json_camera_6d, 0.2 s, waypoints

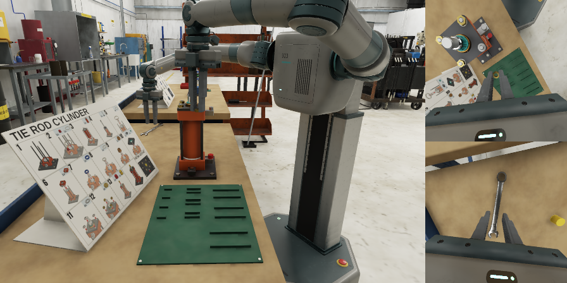R -322 -104 1465, -1 95 33, 96 10 -28, 34. L -45 -103 843, -2 95 32, 91 15 -39, 16. Base. Camera 430, 1 -94 -33
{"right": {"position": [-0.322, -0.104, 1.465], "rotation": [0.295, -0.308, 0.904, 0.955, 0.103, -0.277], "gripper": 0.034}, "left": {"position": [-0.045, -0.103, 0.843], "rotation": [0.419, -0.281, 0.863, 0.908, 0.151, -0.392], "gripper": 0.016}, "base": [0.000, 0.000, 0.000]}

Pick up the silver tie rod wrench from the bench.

{"right": {"position": [-0.322, -0.104, 1.465], "rotation": [0.295, -0.308, 0.904, 0.955, 0.103, -0.277], "gripper": 0.034}, "left": {"position": [-0.037, -0.146, 0.898], "rotation": [0.014, -0.323, 0.946, 1.000, 0.019, -0.008], "gripper": 0.000}, "base": [0.000, 0.000, 0.000]}
